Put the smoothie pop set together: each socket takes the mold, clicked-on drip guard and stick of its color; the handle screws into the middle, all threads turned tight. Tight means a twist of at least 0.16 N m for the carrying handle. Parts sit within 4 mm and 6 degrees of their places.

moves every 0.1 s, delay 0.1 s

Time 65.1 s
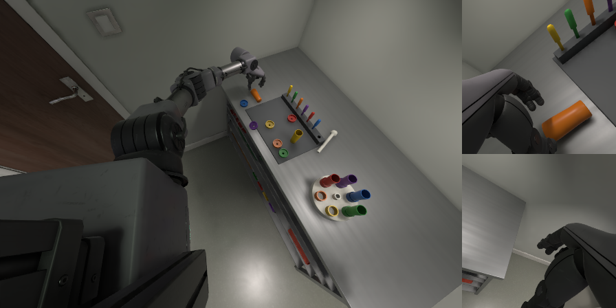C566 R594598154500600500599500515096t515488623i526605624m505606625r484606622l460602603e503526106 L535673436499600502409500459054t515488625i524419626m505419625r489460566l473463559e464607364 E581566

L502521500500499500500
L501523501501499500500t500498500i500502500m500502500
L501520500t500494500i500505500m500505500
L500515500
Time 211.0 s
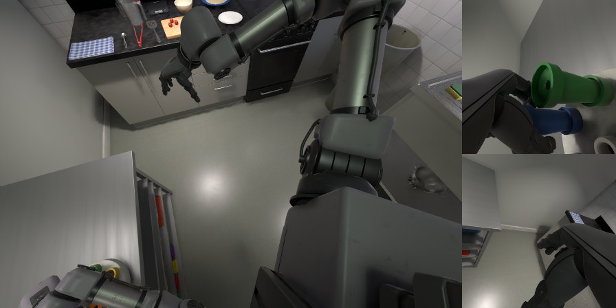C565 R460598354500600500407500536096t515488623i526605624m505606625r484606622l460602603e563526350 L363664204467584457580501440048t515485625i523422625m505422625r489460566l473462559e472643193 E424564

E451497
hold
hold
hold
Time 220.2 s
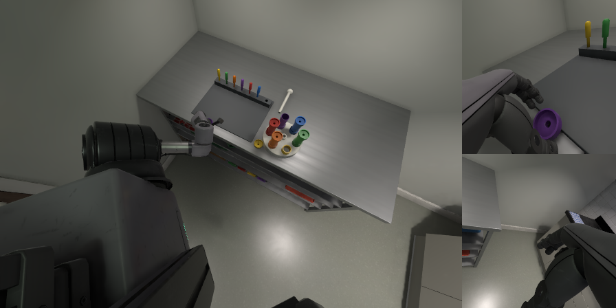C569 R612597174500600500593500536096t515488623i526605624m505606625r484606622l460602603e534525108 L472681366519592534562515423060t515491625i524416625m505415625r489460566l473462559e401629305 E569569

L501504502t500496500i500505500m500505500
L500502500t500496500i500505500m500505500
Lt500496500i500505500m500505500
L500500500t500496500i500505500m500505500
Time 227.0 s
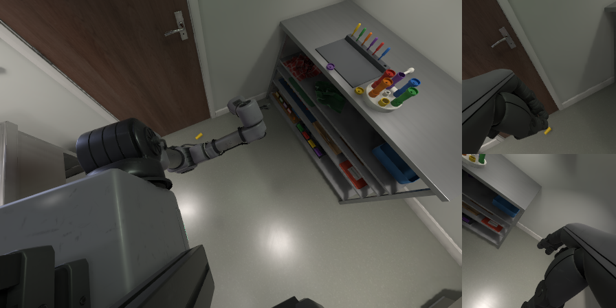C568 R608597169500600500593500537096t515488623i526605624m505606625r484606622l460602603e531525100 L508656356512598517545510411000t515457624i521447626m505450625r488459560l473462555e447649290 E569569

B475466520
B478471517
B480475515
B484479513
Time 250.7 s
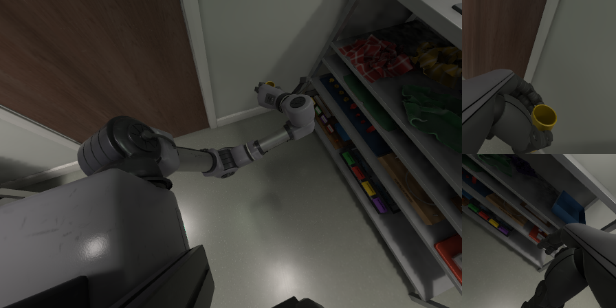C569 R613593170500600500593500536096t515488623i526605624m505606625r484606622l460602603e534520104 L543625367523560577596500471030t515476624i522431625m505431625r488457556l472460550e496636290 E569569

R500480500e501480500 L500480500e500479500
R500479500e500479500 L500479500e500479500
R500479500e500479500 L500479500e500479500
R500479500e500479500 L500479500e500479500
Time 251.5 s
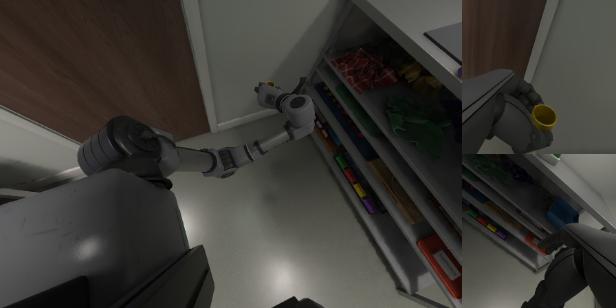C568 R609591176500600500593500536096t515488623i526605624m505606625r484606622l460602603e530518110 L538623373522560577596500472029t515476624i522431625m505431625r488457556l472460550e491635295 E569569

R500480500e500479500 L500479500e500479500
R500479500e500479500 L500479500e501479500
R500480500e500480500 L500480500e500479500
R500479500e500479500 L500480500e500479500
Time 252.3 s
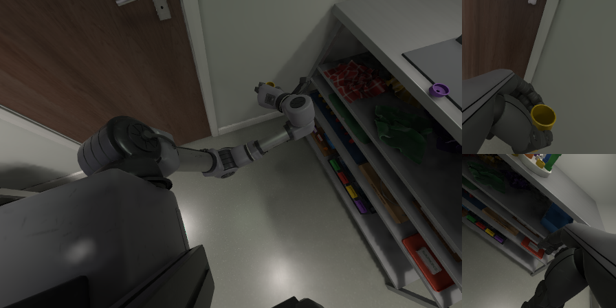C569 R611594175500600500593500537096t515488623i526605624m505606625r484606622l460602603e532521109 L539626372522560577596500472029t515476624i522431625m505431625r488457556l472460550e493638294 E569569

R500480500e500480500 L500480500e500479500
R500480500e500479500 L500480500e500479500
R500479500e500479500 L500479500e500479500
R500478500e500478500 L500478500e501479500
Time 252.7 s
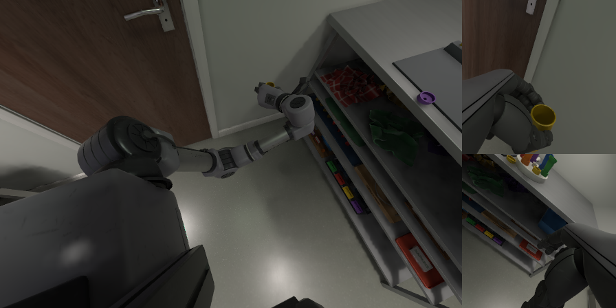C569 R612593179500600500593500536096t515488623i526605624m505606625r484606622l460602603e533520113 L541625376522560577596500472029t515476624i522431625m505431625r488457556l472460550e494637298 E569569

R500480500e500480500 L500480500m500510497e500480500
R500481500e500481500 L500481500e500480500
R500483500e501483499 L500483500e499481500
R500485500e502485498 L500485500e498481499
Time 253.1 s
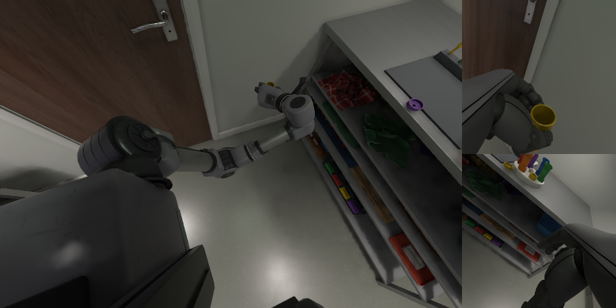C569 R610595174500600500594500535096t515488623i526605624m505606625r484606622l460602603e530523110 L542626372524560577595500470029t515476624i522431625m505431625r488457556l472460550e494639296 E569569

R500489500e502488498 L500489500e498485499
R500493500e501492499 L500493500e499491500
R500496500 L500496500e500496500
hold
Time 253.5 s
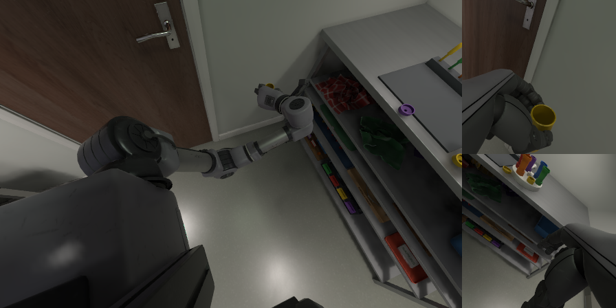C569 R612598176500600500593500536096t515488623i526605624m505606625r484606622l460602603e534526110 L541630373523560577596500472029t515476624i522431625m505431625r488457556l472460550e494641295 E569569

hold
hold
R500498500 L500498500
R500495500e500496500 L500495500e500496500
R500491500e500491500 L500491500e500491500
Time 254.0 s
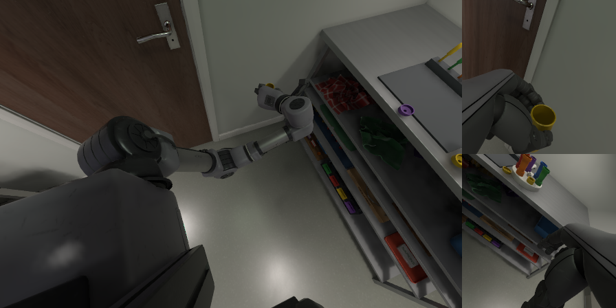C569 R612598176500600500593500536096t515488623i526605624m505606625r484606622l460602603e534525110 L541630373522560577596500472029t515476624i522431625m505431625r488457556l472460550e494641295 E569569

R500486500e500486500 L500486500e500485500
R500482500e500481500 L500481500e500481500
R500477500e499477501 L500477500e501478501
R500473500e498474502 L500474500e502478501
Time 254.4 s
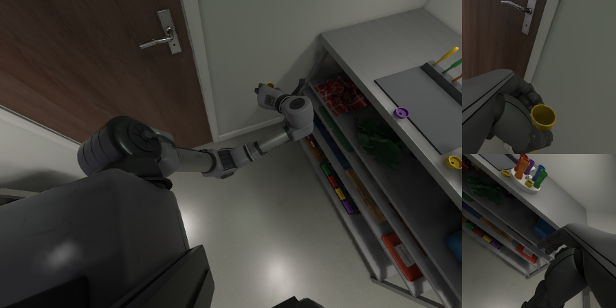C569 R610595176500600500593500537096t515488623i526605624m505606625r484606622l460602603e532521109 L539626372522560577596500472029t515476624i522431625m505431625r488457556l472460550e492637295 E569569

R500474500e498475502 L500474500e502478501
R500478500e500478501 L500477500e501479501
R500480500e500479500 L500479501e500479500
R500479500e500479500 L500479500e500479500
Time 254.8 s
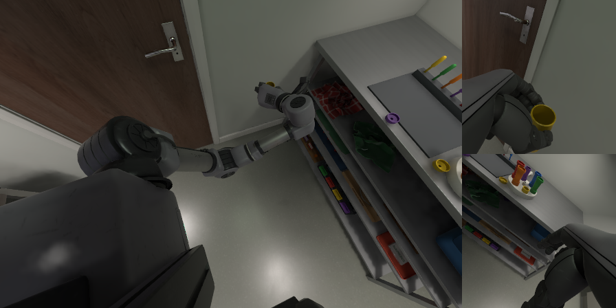C569 R610592176500600500593500536096t515488623i526605624m505606625r484606622l460602603e531519110 L540624373523560577596500472029t515476624i522431625m505431625r488457556l472460550e493636295 E569569

R500480500e500480500 L500480500e500479500
R500480500e500480500 L500480500e500480500
R500481500e500481500 L500481500e500480500
R500479500e500479500 L500479500e500479500
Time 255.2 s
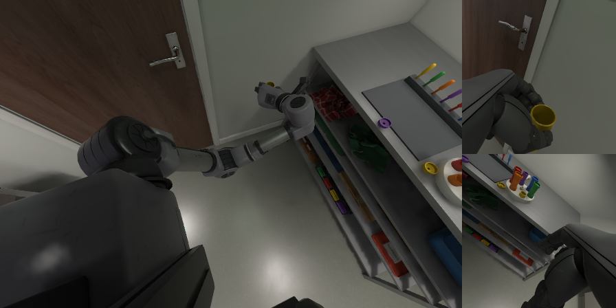C569 R609595174500600500593500536096t515488623i526605624m505606625r484606622l460602603e530522108 L538627371523560577596500472029t515476624i522431625m505431625r488457556l472460550e491639294 E569569

R500480500e500479500 L500480500e500479500
R500480500e500480500 L500480500e500480500
R500481500e500481500 L500481500e500480500
R500480500e500480500 L500480500e500480500
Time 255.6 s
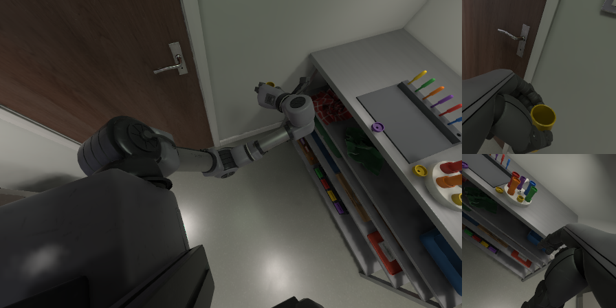C568 R609593179500600500594500535096t515488623i526605624m505606625r484606622l460602603e528520115 L541625377524560577595500470029t515476624i522431625m505431625r488457556l472460550e493637301 E569569

R500480500e500480500 L500480500e500480500
R500480500e500480500 L500480500e500480500
R500479500e500479500 L500479500e500479500
R500478500e500479500 L500478500e500479500
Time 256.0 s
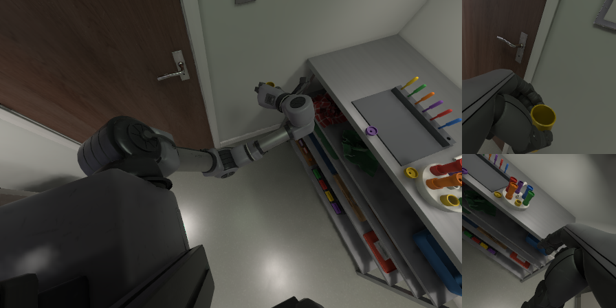C569 R610596172500600500593500536096t515488623i526605624m505606625r484606622l460602603e531523106 L540628369523560577596500471029t515476624i522431625m505431625r488457556l472460550e493640292 E569569

R500479500e500479500 L500478500e500479500
R500480500e500480500 L500480500e500480500
R500481500e501481500 L500481500e500480500
R500485500e502484499 L500485500e498481499
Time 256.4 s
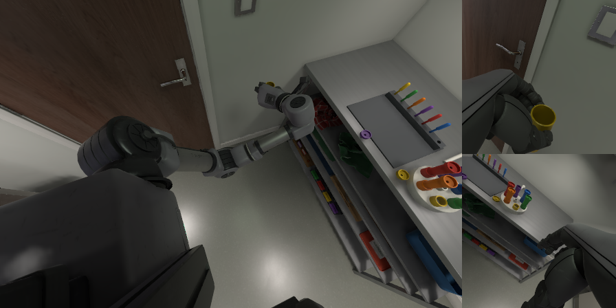C569 R612594177500600500593500537096t515488623i526605624m505606625r484606622l460602603e533521111 L540625374522560577596500472029t515476624i522431625m505431625r488457556l472460550e493637296 E569569

R500490500e503489498 L500490500e498485499
R500495500 L500495500e499492499
hold
hold
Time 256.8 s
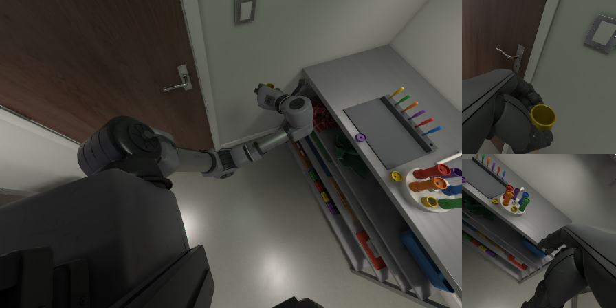C568 R611598176500600500593500536096t515488623i526605624m505606625r484606622l460602603e532526109 L540630373523560577596500472029t515476624i522431625m505431625r488457556l472460550e492641295 E569569

hold
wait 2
B502499499
B506496498
B511490496
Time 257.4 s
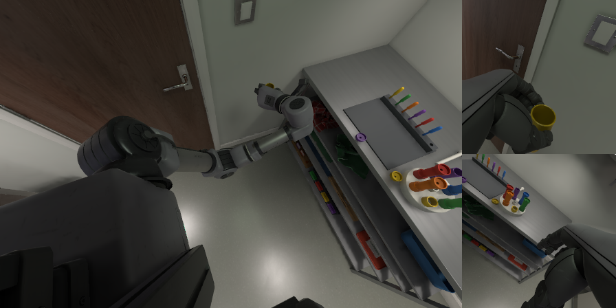C568 R611598175500600500593500536096t515488623i526605624m505606625r484606622l460602603e533526109 L541630373523560577596500471029t515476624i522431625m505431625r488457556l472460550e494641295 E569569

B516484493
B521479490
B526475488
B531471487
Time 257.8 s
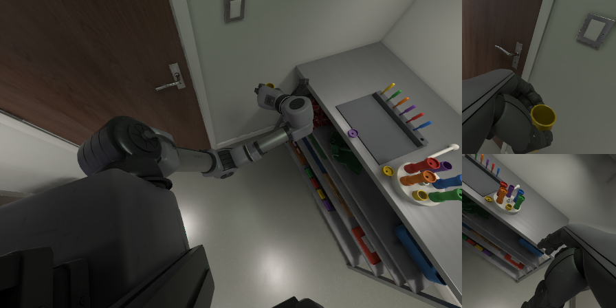C569 R613598177500600500594500535096t515488623i526605624m505606625r484606622l460602603e535526110 L545629375524560577596500470029t515476624i522431625m505431625r488457556l472460550e499641297 E569569

Lt502482496m500510496 B536466485
B539462483
B542458481
B544457480
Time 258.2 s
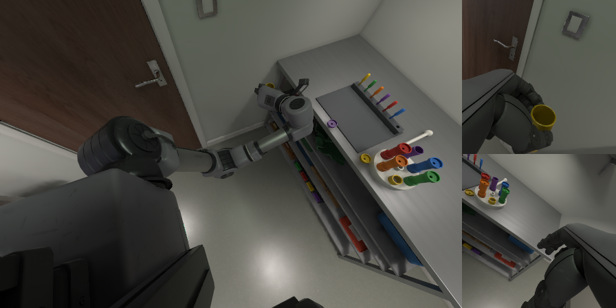C569 R618596169500600500594500535096t515488623i526605624m505606625r484606622l460602603e541525102 L550628367524560577595500470029t515476624i522432625m505431625r488457556l472460550e505640289 E569569

B547454479
B549452478
B550451478
B550451478
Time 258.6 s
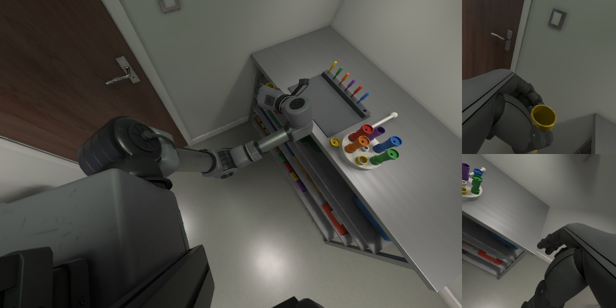C569 R617597168500600500594500534096t515488623i526605624m505606625r484606622l460602603e539525101 L550629366524560577595500470029t515476624i522432625m505431625r488457556l472460550e505640288 E569569

B551449477
B551450477
B549451478
B548453479
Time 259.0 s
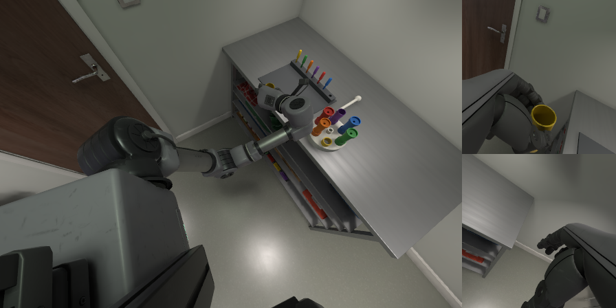C569 R618596170500600500593500536096t515488623i526605624m505606625r484606622l460602603e542524102 L548627367523560577596500471029t515476624i522432625m505431625r488457556l472460550e504639288 E569569

B546455479
B544457480
B540460482
R499500500 B537464484
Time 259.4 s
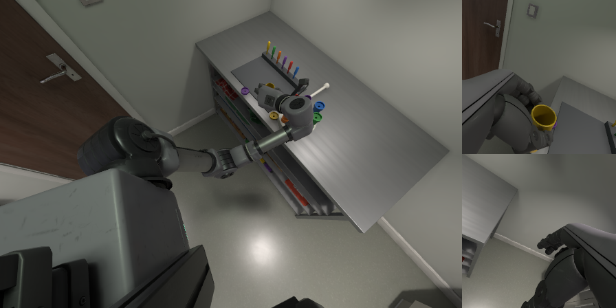C568 R620598171500600500594500535096t515488623i526605624m505606625r484606622l460602603e542526104 L552629369524560577596500470029t515476624i522432625m505431625r488457556l472460550e506641291 E569569

B534467485
B529472487
B524477489
B520481491
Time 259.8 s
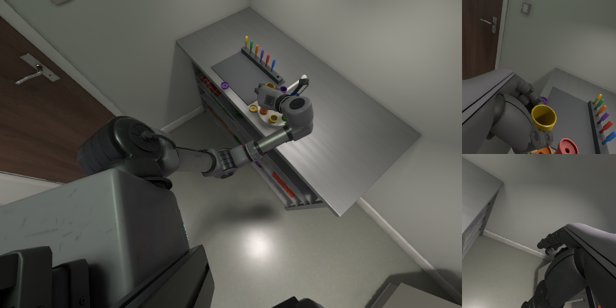C570 R613601173500600500593500536096t515488623i526605624m505606625r484606622l460602603e534529106 L542632370523560577596500472029t515476624i522432625m505431625r488457556l472460550e495644292 E569569

B515486494
B509491496
hold
hold
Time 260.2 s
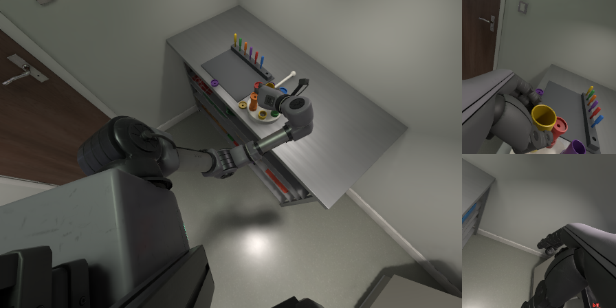C569 R617598175500600500593500536096t515488623i526605624m505606625r484606622l460602603e538526109 L547630372523560577596500471029t515476624i522432625m505431625r488457556l472460550e499642295 E569569

hold
Li500508498
hold
hold
L501507500
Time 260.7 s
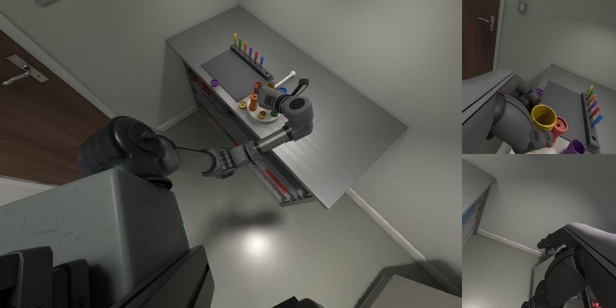C569 R617598176500600500593500536096t515488623i526605624m505606625r484606622l460602603e538526109 L546630373523560577596500472029t515476624i522432625m505431625r488457556l472460550e498642295 E569569

L501516501499500500500
L502527502497499501500
L503534503496498501500
L503536503496498501500
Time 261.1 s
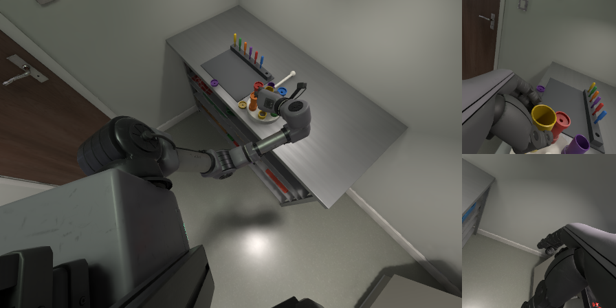C569 R617598176500600500593500536096t515488623i526605624m505606625r484606622l460602603e538526109 L547639374521562576596500473029t515476624i522432625m505431625r488457556l472460550e497643295 E569569

L502535502497499501500
L502526501
L501517500498500500500
L501509500
